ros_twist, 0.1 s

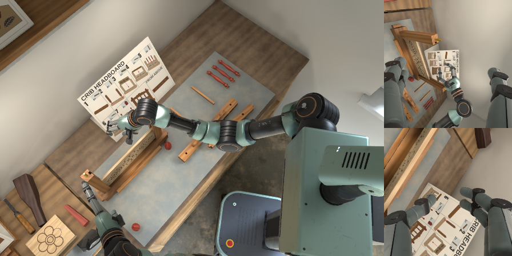R 723 -180 290, 57 10 -82, 80 17 58, 38, tips 0 -28 145, 12 27 146, -12 27 147. L 661 106 486, 57 -58 -57, 41 -41 82, 126, tips 0 75 145, 12 -74 147, -12 -74 147. Base. Camera 368 185 1415, 6 -36 -93, -99 -17 0

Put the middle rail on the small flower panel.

right_twist: {linear: {x: -0.017, y: -0.105, z: 0.112}, angular: {x: -0.92, y: -0.38, z: 0.52}}
right_gripper: {position: 0.037}
right_thumb: {thumb_x: 0.000, thumb_y: 0.000, thumb_z: 0.000}
right_index: {index_x: 0.000, index_y: 0.000, index_z: 0.000}
right_middle: {middle_x: 0.000, middle_y: 0.000, middle_z: 0.000}
left_twist: {linear: {x: 0.000, y: 0.000, z: 0.000}, angular: {x: 0.00, y: 0.00, z: 0.00}}
left_gripper: {position: 0.126}
left_thumb: {thumb_x: 0.000, thumb_y: 0.000, thumb_z: 0.000}
left_index: {index_x: 0.000, index_y: 0.000, index_z: 0.000}
left_middle: {middle_x: 0.000, middle_y: 0.000, middle_z: 0.000}
cmd_vel: {linear: {x: 0.000, y: 0.000}, angular: {z: 0.00}}
